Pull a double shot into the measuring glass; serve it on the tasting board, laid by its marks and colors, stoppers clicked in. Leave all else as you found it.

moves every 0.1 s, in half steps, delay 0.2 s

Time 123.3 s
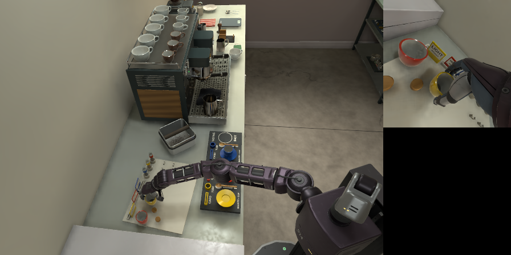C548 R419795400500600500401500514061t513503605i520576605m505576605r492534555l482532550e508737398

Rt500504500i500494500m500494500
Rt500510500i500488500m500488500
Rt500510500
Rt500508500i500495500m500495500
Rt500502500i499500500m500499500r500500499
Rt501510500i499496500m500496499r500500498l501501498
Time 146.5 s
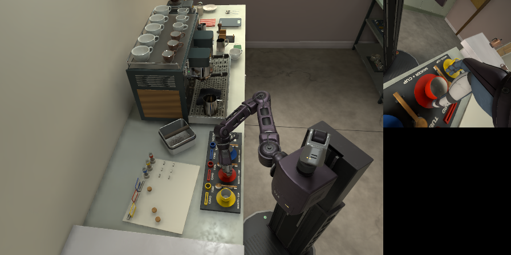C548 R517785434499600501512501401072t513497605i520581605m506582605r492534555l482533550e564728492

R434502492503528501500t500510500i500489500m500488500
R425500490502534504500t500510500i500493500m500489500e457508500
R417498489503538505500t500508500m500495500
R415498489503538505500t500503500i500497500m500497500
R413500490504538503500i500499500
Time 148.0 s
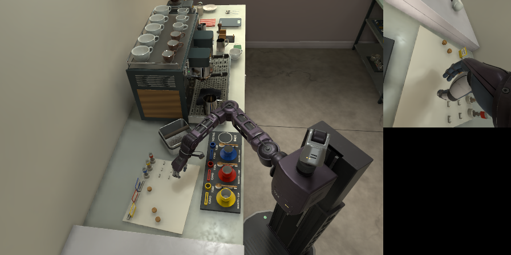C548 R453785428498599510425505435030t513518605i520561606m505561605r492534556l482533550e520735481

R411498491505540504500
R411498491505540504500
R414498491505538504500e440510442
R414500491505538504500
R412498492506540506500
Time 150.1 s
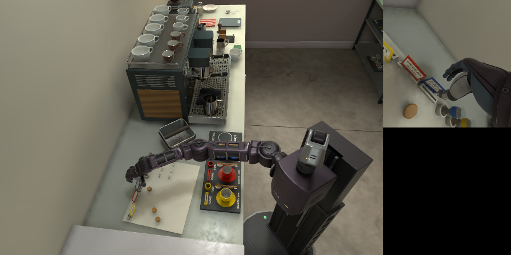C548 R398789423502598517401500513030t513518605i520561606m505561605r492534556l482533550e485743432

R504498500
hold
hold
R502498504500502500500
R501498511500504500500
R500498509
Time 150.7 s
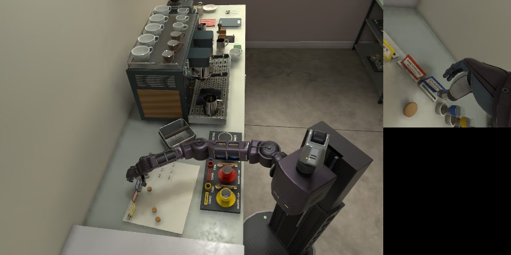C548 R399789423503598517401500513030t513518605i520561606m505561605r492534556l482533550e486743433

R500498504
R503498501
hold
hold
R502500499t500502500i500498500m500498500
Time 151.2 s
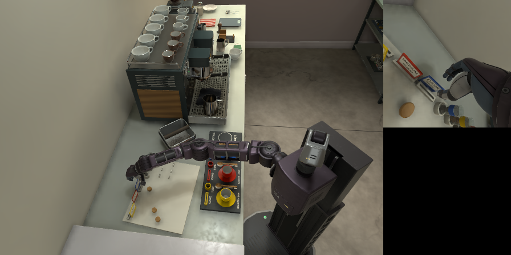C548 R398789425503598517401500515030t513518605i520561606m505561605r492534556l482533550e485743432

R502516499t500506500i500494500m500495500
R502534499m500495500
R502540499499502503500t500505500i500494500m500495500
R503536501t500504499i500498499m500498499r500500499l500500499
R504526498500500500500t501508498i500496499m500496499r500500498l500500498
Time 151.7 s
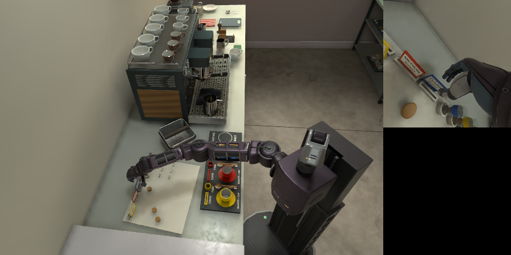C548 R398794425503598517401500515020t513523605i520556606m505556605r492534556l482533550e485746431

R504516498t500502499i500498499m500499499r500500499l500500499
Rt500505499i500497500m500497500r500500499
Rt500507498i500496499m500496499r500500498l501500498
Rt501508498i499496499
Rt500495502i500502501m500502501r500500502l500500501
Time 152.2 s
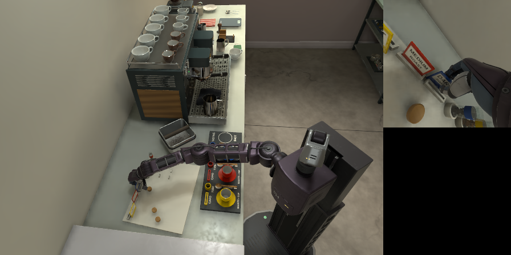C548 R398799425503599517401500515010t513529603i520551605m505552605r492534554l482533549e485748430

Rr500500502
Rt499498502i501499501m500497501r500500502l500500502
Rt499504500i501496500m500496500
Rt500506500i500495500m500495500
Rt500505500i500495500m500495500
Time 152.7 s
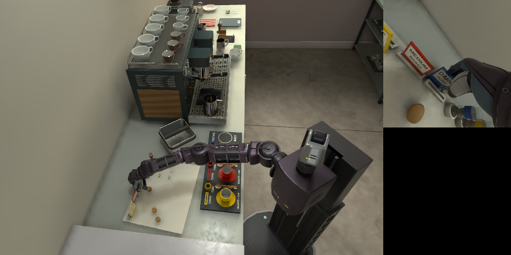C548 R398799425503599517401500515009t513529605i520551605m505550605r492534555l482533550e485748430

Rt500504500i500495500m500495500
Rt500501500i500495500m500495500
Rt501505498i499498499m500499499
Rt501506498r500500498l500500498
hold
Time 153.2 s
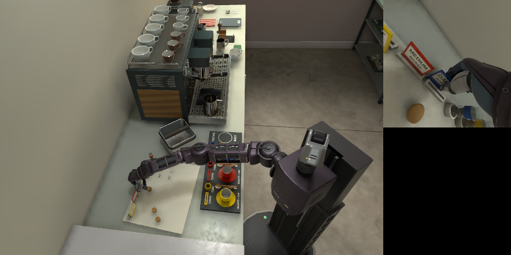C548 R398799425503599517401500515000t512532605i521545606m505545606r492534555l482533550e485747430

Rm500498499r500500497
Rl500501498
hold
hold
R504474500r500501499
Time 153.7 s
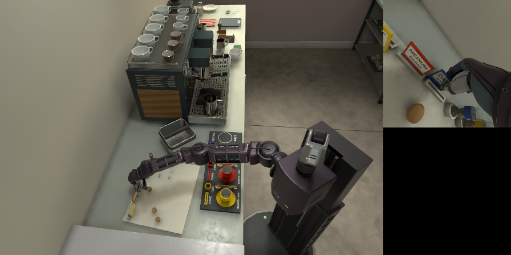C548 R398799425503599517401500515000t513534605i520546606m506546606r492534552l482534547e485748430

R504448500
R507426501
R510420502
R516416505e505460531
R525416509499500498500e510458540
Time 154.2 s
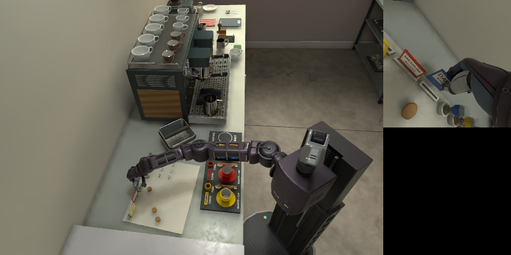C548 R398788425503599517401500515000t513534605i520546606m506546606r492535551l482534546e486742434

R544426519496500497500
R563440530496500497500
R582468540496500497500
R597500546495500496500
R602520548494500494500
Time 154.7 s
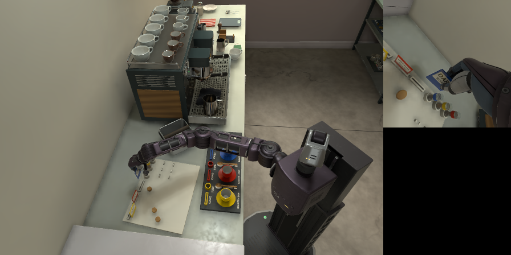C548 R409770430503599515401501515000t513534605i520546606m506546606r492535551l482534546e493735453

R601524546494500494500
R602526548494500494500e578492583
R601526546493500495500e582490574
R601528546493500495500e588490567
R602528548494500494500e588490560
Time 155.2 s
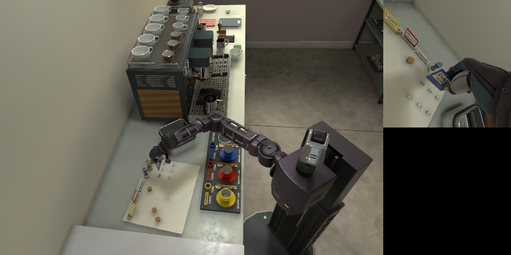C548 R435775443507599511401505515000t513534605i520546606m506546606r492535551l482534546e513735476

R600526547494500494500e593488552
R600526547494502494500e599488545
R600526547494502494500e601488537
R600526547494500494500
R597526546494500494500
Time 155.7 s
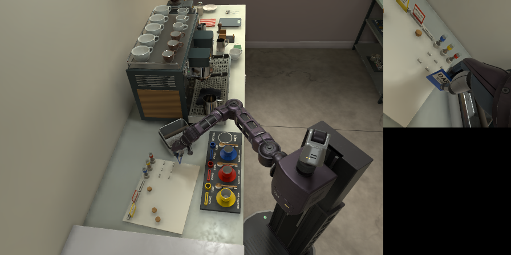C548 R461782456511599506402510515000t513534605i520546606m506546606r492535551l482534546e538732489

R597526546494500494500
R594526545494500494500e602490505
R588524542495500496500e598492498
R574520533495500496500e580494494
R559514525e566494492
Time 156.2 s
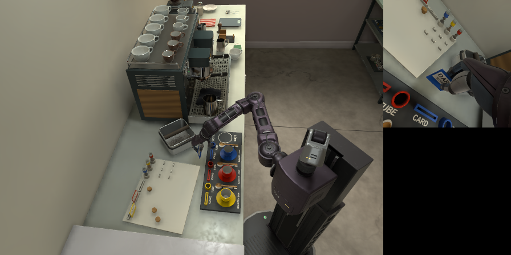C548 R487789468515599501402515515000t513534605i520546606m506546605r492535551l482534546e566728492

R530508514
R508502502499500498500
R499500498
hold
hold
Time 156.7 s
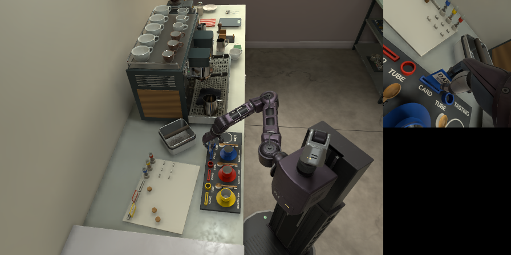C548 R497792473517599499402517514000t513534605i520546606m506546605r492535551l482534546e575728491

hold
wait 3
R497500495
R495500496
R495500496
hold
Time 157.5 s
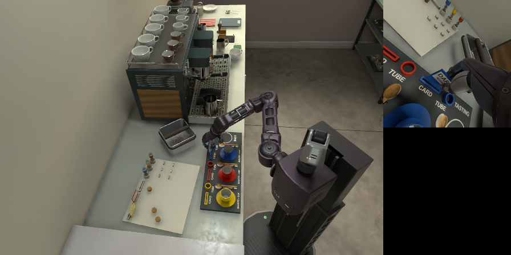C548 R497792473517598499403517514000t513534605i520546606m506546605r492535551l482534546e574728491

hold
hold
R501502497502500504500
R505506497502500508500
R509510495504500512500
R508510494504498512500
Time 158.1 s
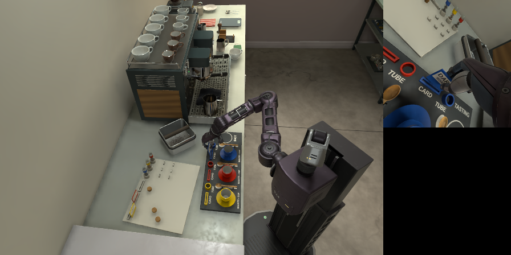C548 R497792473516599499402515514000t513534605i520546606m506546605r492535551l482534546e575728491

R504508495502498508500
R500506496
R499504498
R499502498
R498500496
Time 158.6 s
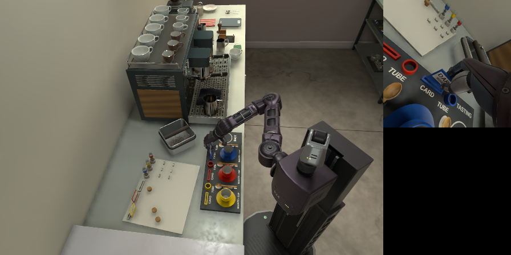C548 R498795472509600501401508514000t513534605i520546606m506546605r492535551l482534546e579730491

R495500496t500504498
R494500497
R494500497
hold
R498500496
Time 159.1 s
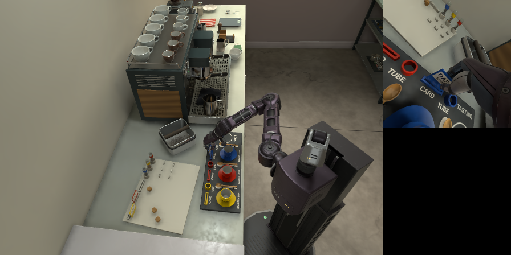C548 R497795472509600501401509514000t513533604i520546605m506546605r492535551l482534546e577731491

R501502497502500504500
R504504500503500510500
R510504502504500516500
R512504501506500520500
R512506498508500519500e537522489
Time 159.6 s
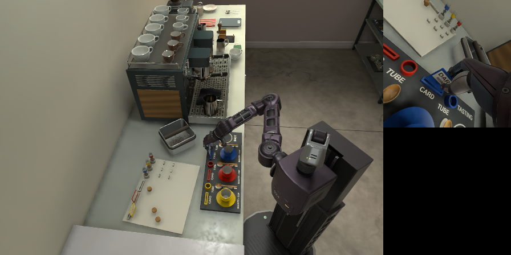C548 R497796473504600502401504514000t513533604i520546605m506546605r492535551l482534546e581733490

R507508492512500514500
R502510490518500509500
R499508489519500501500e485500506
R497508490516500496500e470480511
R498506492511500494500e473482510
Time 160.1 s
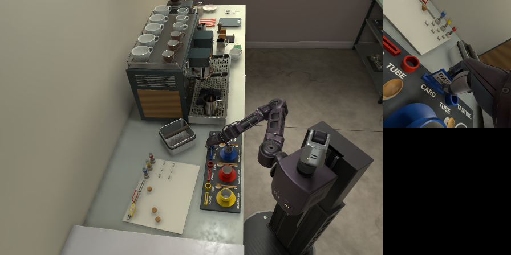C548 R499798472491599513401490513000t513533604i520546605m506546605r492535551l482534546e586738489

R497502495
hold
hold
Rt500502500i500499500
Rt500501500m500499500
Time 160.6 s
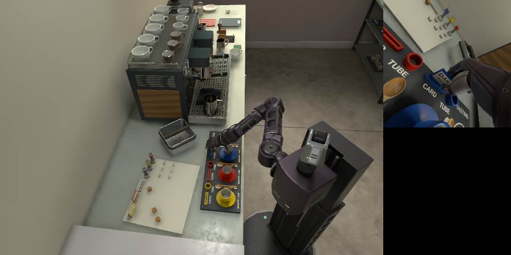C548 R499798471494598519401491513000t512533604i520546605m506546605r492535551l482534546e582736490

Rt500499500i500502500m500502500
Rt500497500i500504500m500504500
Rt500493500i500508500m500508500
Rt500485500i500514500m500514500r500500502l500500501
Rt500488500i500511500m500511500
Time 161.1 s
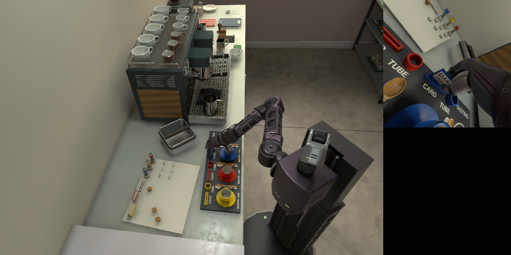C548 R499798471494598519401491513005t512531604i520548606m506548605r492535551l482534546e582736490

hold
Rr500500502l500500501
Rl500500501
Rl500500501
Rr500499501l501499502
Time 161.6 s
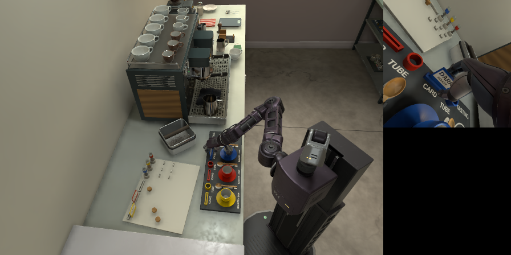C548 R499798471494598519401491513030t512518604i520561606m506561605r492534555l482533549e582736490

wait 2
R501490497
R498466496
R492438493
R478418484496500502500
R458416472492500502500
R430440458487502500500e424490515
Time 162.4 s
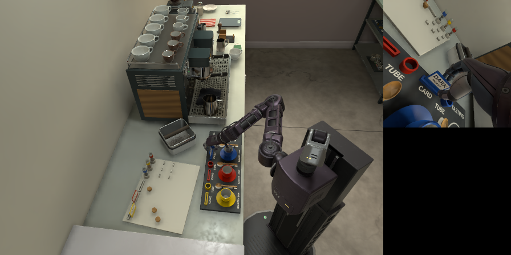C548 R498789471494598519401491513030t512518604i520561606m506561605r492534555l482533550e581729490

R410470446482502500500
R401492442480502501500
R402502439481502503500
R405506440481502503500
R405506440481502503500
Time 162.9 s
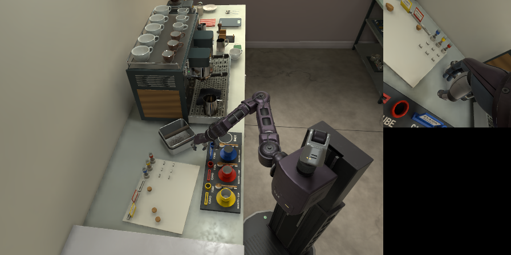C548 R477779458493600504401493515030t512518604i520561606m506561605r492534555l482533550e555730492

R403506441481502503500
R403508441481504503500
R405508440481504503500
R403506441481502503500
R403506441481502503500
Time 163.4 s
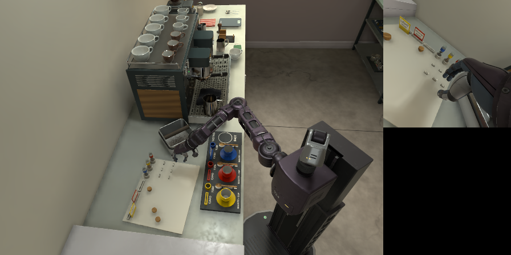C548 R452781442492599487402494519030t512518604i520561606m506561605r492534555l482533550e528734486

R404508442481502503500
R404508442481502503500
R404508442481502503500e427510439
R404508442481504503500e429504431
R404506442481504503500
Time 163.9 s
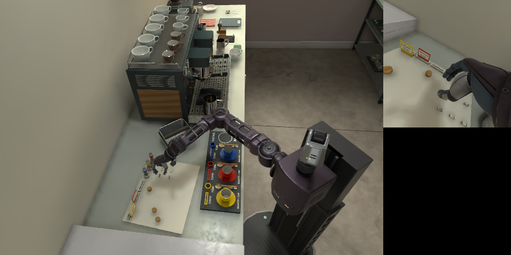C548 R426783426491595470402497521030t512518604i520561606m506561605r492534555l482533550e507738471

R405510444481504503500
R412516449482502505500
R432524461487502505500
R454524477492502502500
R480514492496502502500
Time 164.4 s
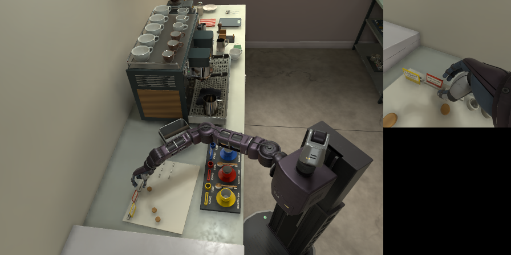C548 R401786410489588454403500524030t512518604i520561606m506561605r492534555l482533550e491742449

hold
hold
R503500501
R502500499
hold
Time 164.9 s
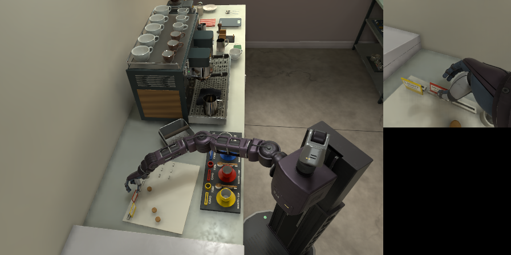C548 R397789408488587451403500525030t512518604i520561606m506561605r492534555l482533550e489744444

hold
hold
hold
R504496500
R507496501
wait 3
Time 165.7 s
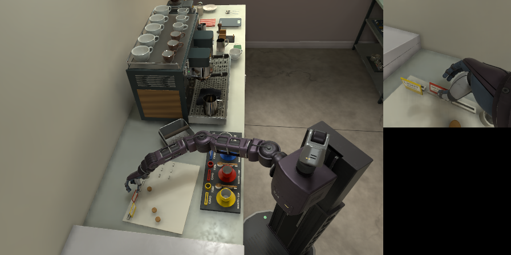C548 R397789408488587452403500525030t512518604i520561606m506561605r492534555l482533550e490744445

R504518500t501505500i500494500m500495500
R504536500500498500500
R502540499i500494500m500495500
R502536499t500504500m500496500
R504526498t500502499i500498499m500498499
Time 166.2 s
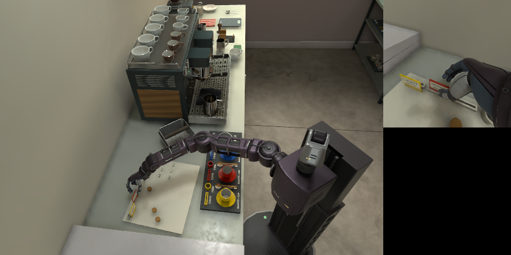C548 R398794409488587452403500524021t513522604i520556606m506557605r492534555l482533550e490747444

R504516498t500507499i499495499m500496499r500500499l500500499
R504506498t500501500i500498500m500499500r499500500l500499500
Rt500504499i500497499m500497499r500500499l500500499
Rt500497501i501502501m500501501r500500501l500500501
Rt500498501
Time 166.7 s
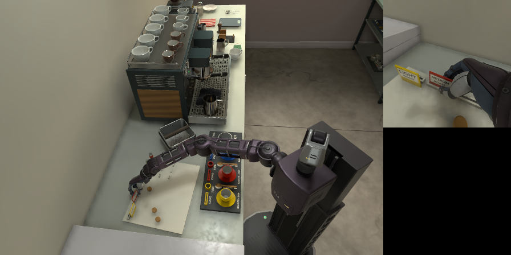C548 R398799409488587451403500524011t513528603i520550605m506552604r492533555l482533549e490749443

Rt500501501i500497501m500496501
Rt500504500i500494500
Rt500505500i500493500m500494500
Rt500505500i500493499m500494499
Rt500504500m500494499
Rt500504500m500495500
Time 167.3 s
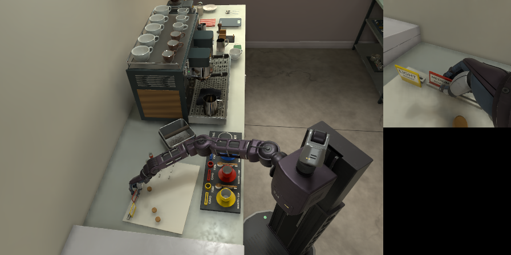C548 R398799409488587451403500524003t513530604i520545606m506546606r492533556l482533550e490749443

Rt500503499m500499500
Rt500505498i499498499m499499499r500500498l500500498
hold
Rt500506498i499496499m499497498r500500497
Rm500497499l500500498
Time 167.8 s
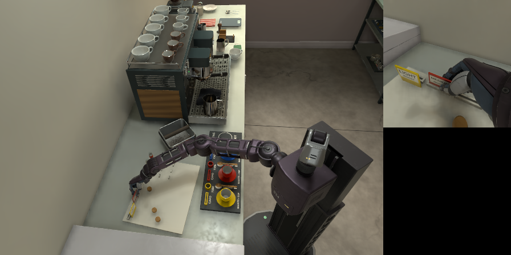C548 R398799409488587451403500524000t513531604i520544605m505544605r492533554l482533549e490749443

hold
hold
R506474499r500501499l500501499
R513450502
R539444513497500499500
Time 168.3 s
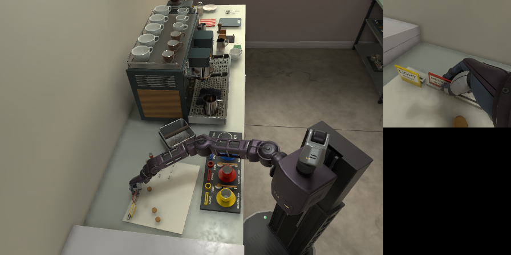C548 R398798408488587451403500524000t513531604i520543606m505544605r492534552l482533547e490748444

R568456521496498497500
R592474528495498496500e555472595
R603490531494496497500e566476594
R611500534493496495500
R611504534493496495500
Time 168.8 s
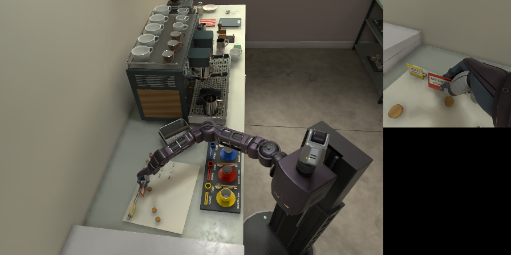C548 R415789414490585449403503523000t512531604i520543606m505544606r492534552l482534546e501741464

R611504534493496495500
R611506534494496492500
R611506534494496492500
R609506535494496494500
R609504535493496495500e591476543
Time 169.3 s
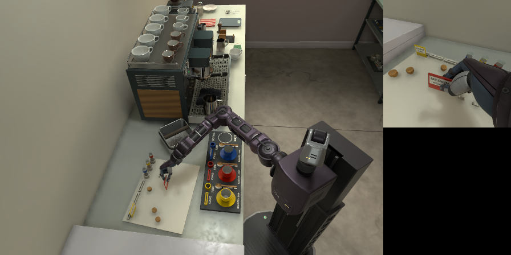C548 R444790424495582444402508520000t512531604i520543606m505544606r492534552l482534546e522735482

R610504532493496495500e594476536
R610506532493496495500e594474527
R611506534494496494500t502506499m500497498r500500499
R608506533494496494500
R605506531494496494500
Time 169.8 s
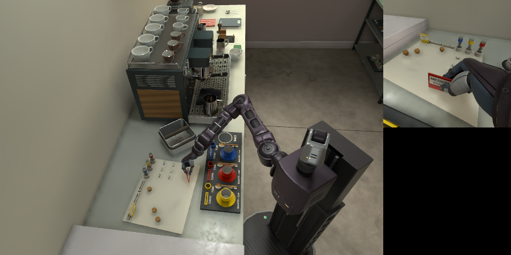C548 R472791433500579439402513517000t513531605i520543606m505544605r492534551l482534546e547728491

R588506526495496496500e563448496
R567504519496498497500e546460493
R534502509e522478495
hold
R500502496
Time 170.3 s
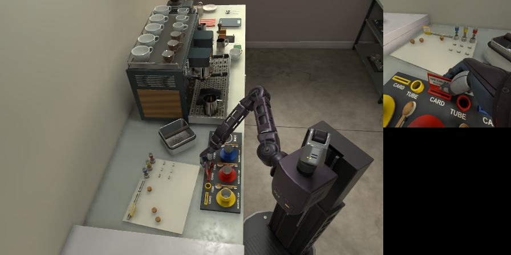C548 R492792440503577436402516514000t513531605i520543606m506544605r492534551l482534546e562717491

hold
hold
hold
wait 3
R499502494
R498502492499500498500
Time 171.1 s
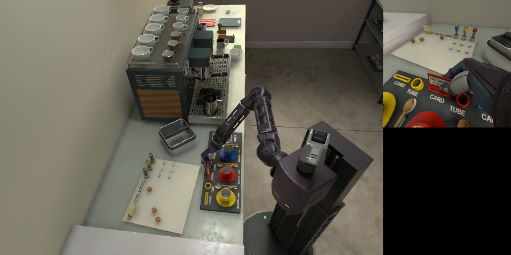C548 R492792440504577436402517514000t513531605i520543606m506544605r492534551l482534546e562717491

hold
hold
hold
R500504496499502503500
R502508495494504506500e509516504
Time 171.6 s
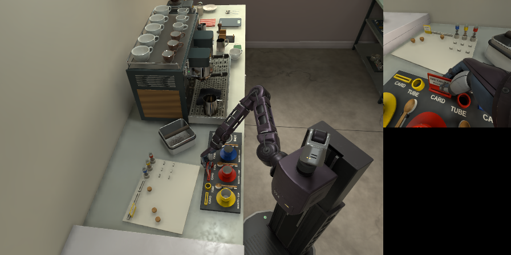C548 R492792440505576435403518514000t513531605i520543606m506544605r492534551l482534546e561717491

R502510495490508510500
R503512496488510511500t500507498m499498500
R503512494490506507500
R502510495496502505500
hold
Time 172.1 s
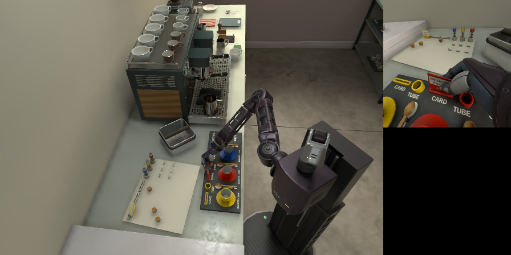C548 R493795439495571429402512518000t513531605i520543606m505544606r492534551l482534546e566724492

R498502496
hold
R497500495
R494500494
R493500495
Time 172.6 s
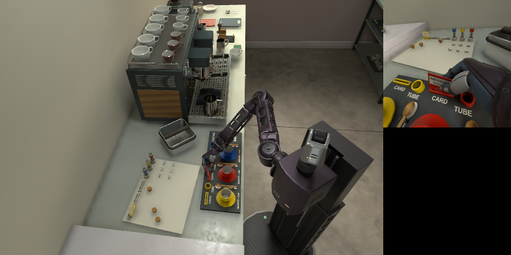C548 R492795439495570429402511518000t513531605i520543606m505544606r492534551l482534546e567726492

hold
hold
R501502497501500502500
R504504500502500508500
R507504501503500514500
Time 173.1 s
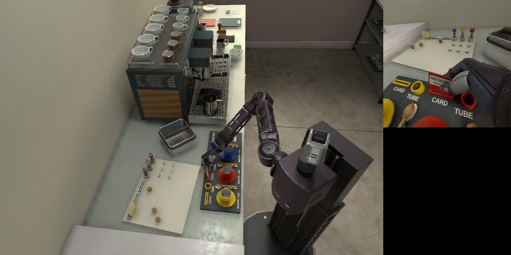C548 R492796439494570429402511518000t513531605i521543606m505543606r492534551l482534546e567727492

R512506501506500520500
R510506497509500520500
R507506492513500516500
R503508489518500509500
R500508487519500501500
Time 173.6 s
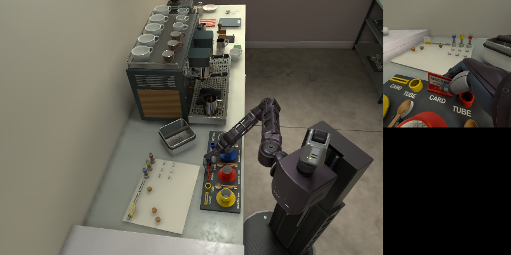C548 R494797439483573434402494519000t513531605i521543606m505544606r492534551l482534546e580742490

R497508490516500496500
R499500498497500499500
hold
hold
hold
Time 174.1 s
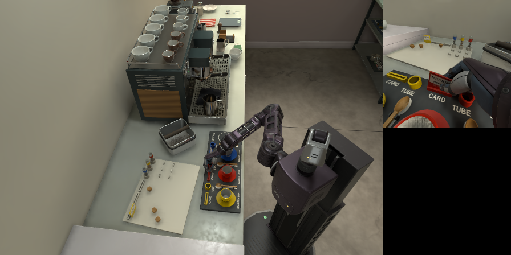C548 R494798439482577438402492518000t513532605i521543606m505544606r492534551l482534546e582747489

hold
hold
R496494497503500494500
R495490496505500488500
R494484497506502481500
